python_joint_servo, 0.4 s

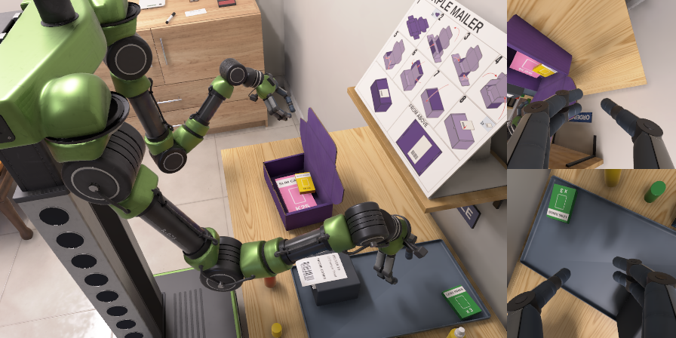R joints 12 21 99 23 -75 136, 671 -309 95, 25 -13 -96, -84 -53 -14, 61, tips 0 -39 145, 12 38 147, -12 38 146. L joints 22 -1 133 11 -76 -131, 538 290 172, 55 -46 -70, 64 77 0, 26, tips 0 22 145, 12 -21 147, -12 -21 146. Torso joints 557. Base. Camera 290 -781 945, 7 73 -68, 98 -17 -8
right.servo_j([0.201, 0.364, 1.731, 0.403, -1.313, 2.365])
right.gripper.move(0.061)
right.move_thumb(0.000, -0.039, 0.145)
right.move_index(0.012, 0.038, 0.147)
right.move_middle(-0.012, 0.038, 0.146)
left.servo_j([0.388, -0.013, 2.329, 0.192, -1.323, -2.295])
left.gripper.move(0.026)
left.move_thumb(0.000, 0.022, 0.145)
left.move_index(0.012, -0.021, 0.147)
left.move_middle(-0.012, -0.021, 0.146)
torso.move(0.557)
base.move(0.000, 0.000, 0.000)

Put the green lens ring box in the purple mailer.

right.servo_j([0.173, 0.644, 1.150, 0.101, -0.991, 2.582])
right.move_index(0.012, 0.039, 0.147)
right.move_middle(-0.012, 0.039, 0.146)
left.move_middle(-0.012, -0.020, 0.146)
